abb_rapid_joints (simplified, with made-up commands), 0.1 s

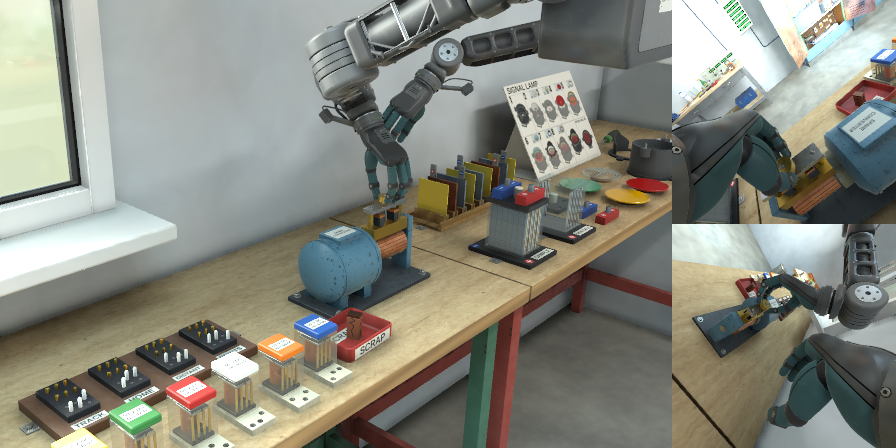R joints 51 46 -76 93 92 -39 -77, 533 -111 248, 39 10 -92, -17 98 4, 46, tips 15 16 125, 21 77 125, 4 78 125, -12 78 122. L joints 58 19 -89 72 93 -96 -131, 407 83 191, -1 -1 -100, 100 -8 -1, 21, tips 16 -30 124, 21 -65 125, 4 -67 125, -13 -61 122. Torso joints 616. Base. Camera -536 1266 707, 63 -69 -36, -74 -68 2
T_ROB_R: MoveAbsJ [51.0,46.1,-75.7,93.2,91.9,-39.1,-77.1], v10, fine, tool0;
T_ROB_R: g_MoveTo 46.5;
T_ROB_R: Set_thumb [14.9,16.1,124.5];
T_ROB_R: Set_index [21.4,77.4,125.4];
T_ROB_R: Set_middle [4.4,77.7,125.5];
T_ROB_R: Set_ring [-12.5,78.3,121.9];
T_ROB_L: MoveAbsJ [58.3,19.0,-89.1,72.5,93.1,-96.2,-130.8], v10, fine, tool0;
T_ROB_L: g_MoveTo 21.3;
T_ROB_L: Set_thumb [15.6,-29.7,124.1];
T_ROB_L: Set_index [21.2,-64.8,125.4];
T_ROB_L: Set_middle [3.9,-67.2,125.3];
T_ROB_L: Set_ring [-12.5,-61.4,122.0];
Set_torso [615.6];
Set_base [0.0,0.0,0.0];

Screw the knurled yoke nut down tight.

T_ROB_R: g_MoveTo 46.6;
T_ROB_R: Set_thumb [14.8,16.2,124.2];
T_ROB_R: Set_index [21.3,77.3,125.3];
T_ROB_R: Set_middle [4.4,77.6,125.5];
T_ROB_R: Set_ring [-12.5,78.8,121.8];
T_ROB_L: MoveAbsJ [57.8,19.8,-88.0,72.9,93.7,-95.1,-127.9], v50, fine, tool0;
T_ROB_L: g_MoveTo 7.1;
T_ROB_L: Set_thumb [15.1,-33.2,123.1];
T_ROB_L: Set_index [21.1,-62.4,124.9];
T_ROB_L: Set_middle [3.9,-65.2,124.8];
T_ROB_L: Set_ring [-12.5,-61.3,122.0];
Set_base [0.0,0.1,0.0];
